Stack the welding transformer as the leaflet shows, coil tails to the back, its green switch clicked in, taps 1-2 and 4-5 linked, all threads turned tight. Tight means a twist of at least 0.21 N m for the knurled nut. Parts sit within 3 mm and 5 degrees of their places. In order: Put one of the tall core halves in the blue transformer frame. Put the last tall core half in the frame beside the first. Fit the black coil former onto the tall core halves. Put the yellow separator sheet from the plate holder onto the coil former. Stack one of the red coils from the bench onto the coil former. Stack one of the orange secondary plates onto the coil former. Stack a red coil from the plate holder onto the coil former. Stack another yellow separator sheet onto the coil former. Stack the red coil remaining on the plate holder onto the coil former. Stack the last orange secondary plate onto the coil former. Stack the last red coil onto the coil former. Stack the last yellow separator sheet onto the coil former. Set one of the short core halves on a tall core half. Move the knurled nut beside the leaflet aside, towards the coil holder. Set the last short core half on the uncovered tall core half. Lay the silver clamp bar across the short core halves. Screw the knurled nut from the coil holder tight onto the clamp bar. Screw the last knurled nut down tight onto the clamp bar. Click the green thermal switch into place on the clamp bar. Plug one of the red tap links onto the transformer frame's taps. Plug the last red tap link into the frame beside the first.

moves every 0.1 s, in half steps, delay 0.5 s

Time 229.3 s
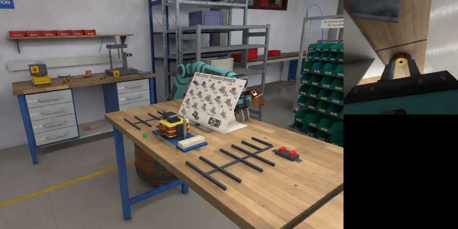C518 R608623586517595474583500555029

R500452502
hold
hold
hold
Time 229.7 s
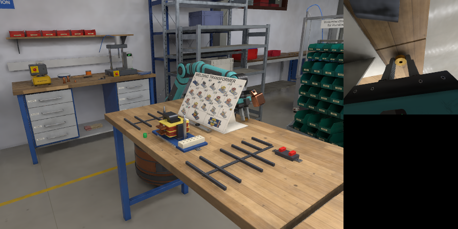C518 R608620586517595474583500555029

hold
R490486519
R479478535
R465466561
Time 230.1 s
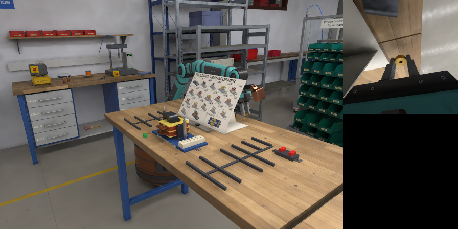C518 R608614586517595474583500555029

R452462580
R438472600
R427482615
R421492624
R419494631
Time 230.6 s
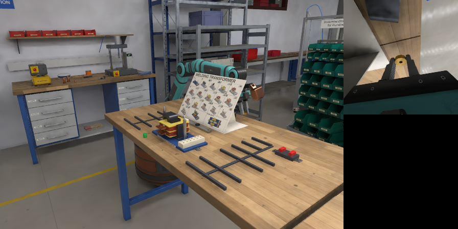C518 R605612591517595474583500555029

R419496631
R417498633
R417498631
R417498631
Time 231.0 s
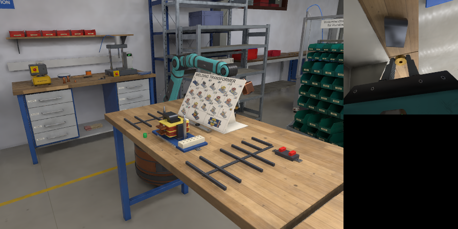C518 R594608608517595474583500555029

R419498631
R419498633
R419498633
R417498631
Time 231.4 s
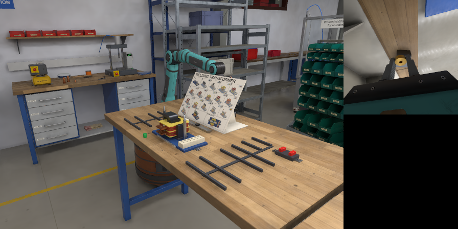C518 R579609630517595474583500555029

R417498631
R417498631
R419498631
R416498630
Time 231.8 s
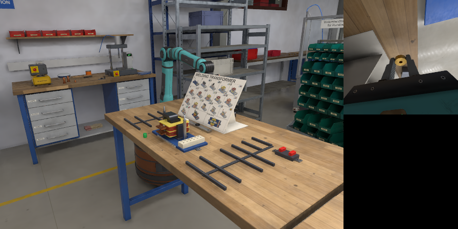C518 R565609652517595474583500555029

R411500623
R400500611
R383502571
R369504527
